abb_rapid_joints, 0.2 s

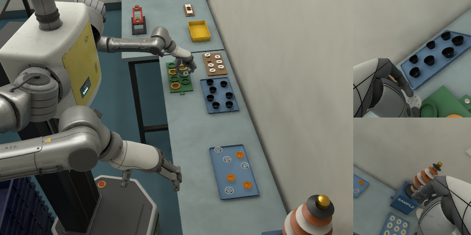R joints 78 122 -72 131 -83 47 -158, 419 -377 1241, 5 1 -100, 98 17 5, 104, tips 9 -10 133, 25 112 135, 7 113 135, -11 113 131. L joints -29 36 12 123 34 -55 14, 370 521 863, 7 -5 -100, -99 -16 -6, 11, tips 17 -32 122, 18 -70 124, 7 -48 69, -11 -45 62. Torso joints 834. Base. Camera 577 -823 1920, -14 69 -71, 99 16 -3
T_ROB_R: MoveAbsJ [77.7,122.5,-72.0,131.1,-82.6,46.8,-157.7], vmax, fine, tool0;
T_ROB_R: g_MoveTo 103.7;
T_ROB_R: Set_thumb [8.8,-10.0,133.1];
T_ROB_R: Set_index [24.9,112.3,134.9];
T_ROB_R: Set_middle [6.5,112.7,135.3];
T_ROB_R: Set_ring [-11.4,113.1,131.3];
T_ROB_L: MoveAbsJ [-28.7,35.6,11.7,122.6,33.5,-55.1,14.0], vmax, fine, tool0;
T_ROB_L: g_MoveTo 10.8;
T_ROB_L: Set_thumb [16.6,-31.8,122.3];
T_ROB_L: Set_index [18.0,-69.6,123.7];
T_ROB_L: Set_middle [6.8,-48.0,69.5];
T_ROB_L: Set_ring [-10.8,-44.8,62.5];
Set_torso [834.5];
Set_base [0.0,0.0,0.0];

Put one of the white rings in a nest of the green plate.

T_ROB_R: MoveAbsJ [77.7,122.4,-72.2,130.9,-82.1,46.7,-158.5], vmax, fine, tool0;
T_ROB_L: MoveAbsJ [-28.9,34.7,10.6,121.4,33.3,-53.6,13.0], vmax, fine, tool0;
T_ROB_L: g_MoveTo 0.0;
T_ROB_L: Set_thumb [16.6,-36.9,120.7];
T_ROB_L: Set_index [18.8,-64.6,121.4];
T_ROB_L: Set_middle [6.7,-48.0,69.4];
T_ROB_L: Set_ring [-10.8,-44.7,62.8];
